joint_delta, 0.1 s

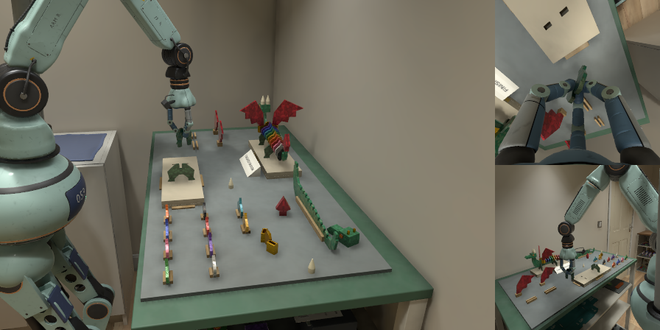R joints -31 25 115 -8 36 -85, 379 224 101, 2 -3 -100, -53 85 -3, 2, tips 0 -12 146, 6 5 145, -6 5 145. Torso joints 310. Base. Camera 449 -1036 514, 11 91 -39, 99 -11 1

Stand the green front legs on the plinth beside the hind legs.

R533484535492482570498t500513493i487491491m513491491
